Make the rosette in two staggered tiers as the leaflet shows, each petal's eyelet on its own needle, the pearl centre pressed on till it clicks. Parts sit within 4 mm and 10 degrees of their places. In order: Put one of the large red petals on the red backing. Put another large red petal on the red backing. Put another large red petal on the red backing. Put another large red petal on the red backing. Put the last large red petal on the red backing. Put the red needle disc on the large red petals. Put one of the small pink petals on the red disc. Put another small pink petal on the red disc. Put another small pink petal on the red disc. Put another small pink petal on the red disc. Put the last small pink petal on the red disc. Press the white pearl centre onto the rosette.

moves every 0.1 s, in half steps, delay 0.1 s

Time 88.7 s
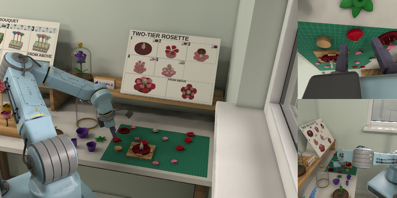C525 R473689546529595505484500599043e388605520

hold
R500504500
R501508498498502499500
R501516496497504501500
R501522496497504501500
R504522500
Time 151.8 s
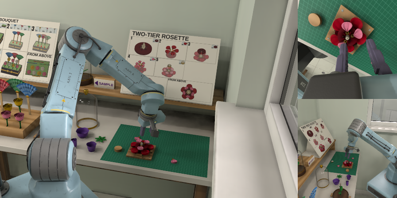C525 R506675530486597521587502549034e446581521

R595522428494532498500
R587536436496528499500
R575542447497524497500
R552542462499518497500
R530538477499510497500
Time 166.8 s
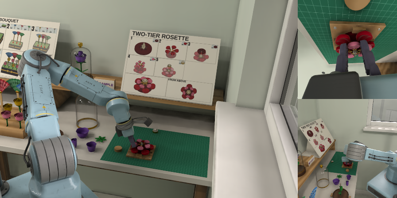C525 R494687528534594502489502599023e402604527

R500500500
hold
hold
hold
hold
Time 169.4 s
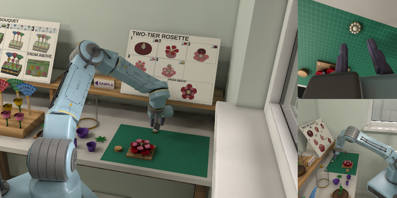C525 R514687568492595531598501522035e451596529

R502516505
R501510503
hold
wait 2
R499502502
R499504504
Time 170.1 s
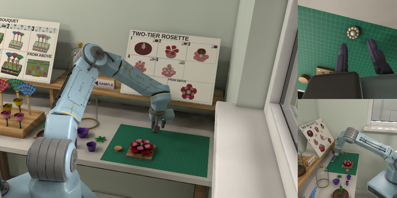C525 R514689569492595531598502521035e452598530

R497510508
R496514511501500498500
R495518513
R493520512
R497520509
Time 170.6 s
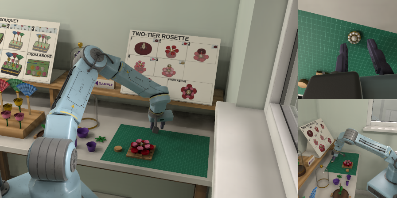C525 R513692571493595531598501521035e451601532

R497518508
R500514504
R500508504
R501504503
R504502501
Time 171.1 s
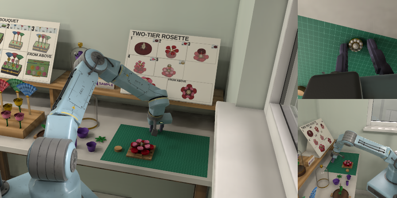C525 R513696573493595531598501521035e452603533

hold
hold
R500498500502500501482
hold
R500500500
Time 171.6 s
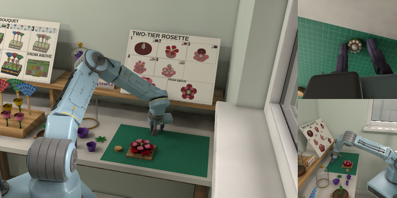C525 R513696573492594532598501521025e452603533

hold
hold
hold
R500500500500500500490
hold
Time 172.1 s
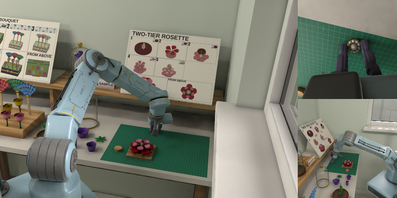C525 R513696573492594532598501521024e452603533

hold
hold
hold
R501494498
R500486494
R498474482
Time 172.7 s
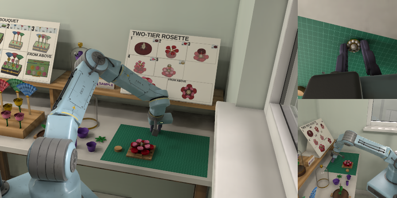C525 R513695572492594532598501521024e452602532

R494466470
R486462450500502500500
R477464430
R467470411
R462476401
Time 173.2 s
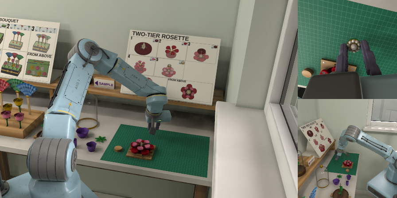C525 R507685554493594533598500520024e446590527

R459480397497502501500
R461484403
R469492422
R478500445
R487506467
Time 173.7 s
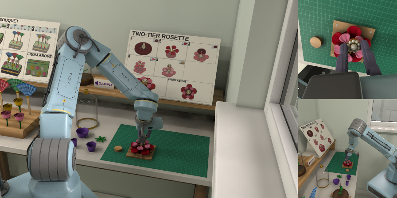C525 R499682534493594532598501519024e440580521

R495508485500500500500
hold
R500502500
hold
hold
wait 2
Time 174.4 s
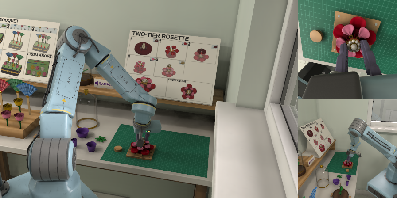C525 R498683532493594532598501519024e440580521

R497502501
R497506501
R500510500
R501512498
R500512500
R500510500
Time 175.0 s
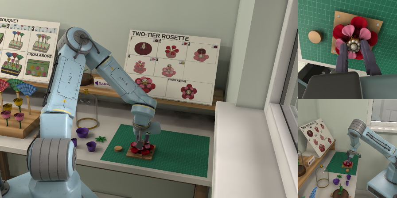C525 R498685532493594532598501519024e441582522

R500508500
R500508500
hold
hold
R500506500
R500502500
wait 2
R500502500500500500510
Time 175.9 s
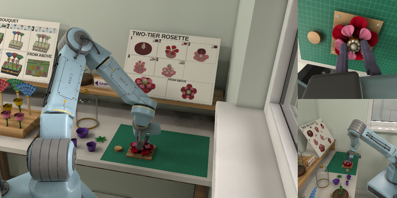C525 R498685532493594532598501519024e441582522

R500502500500500500508
hold
hold
R500498500
R498498499
R498494499
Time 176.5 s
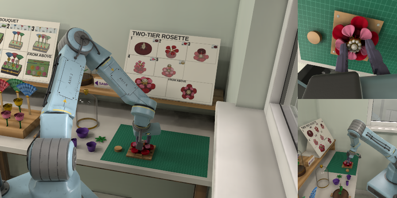C525 R498685532493594532598501519032e441582522

R500488500
R500476500
R498462499499500497500
R498456495498500495540
R498460489496502492500
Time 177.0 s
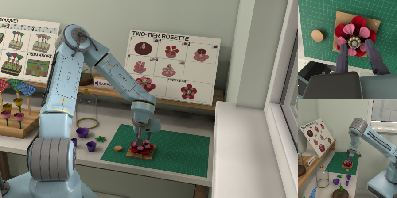C525 R498679532495595532598499519032e437577518

R497462484494502487500
R495460479492502482500
R494462476492504482500
R494466476492504482500e448484479
R494474481493502485500
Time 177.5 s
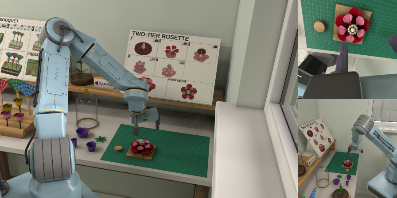C525 R496668526509596526598487517072e424571512

R498484489495500490500
R500492496498500495500
hold
hold
R500500500
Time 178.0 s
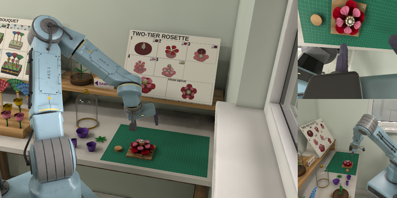C525 R496664524516596523597480517072e420571511

hold
hold
hold
hold
hold
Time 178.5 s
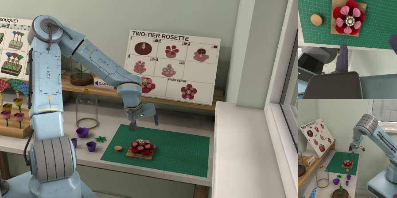C525 R496664524516596523597480517072e419571511

hold
hold
hold
hold
hold
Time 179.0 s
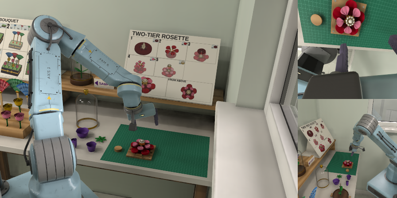C525 R496664524516596523597480517072e419571511

done
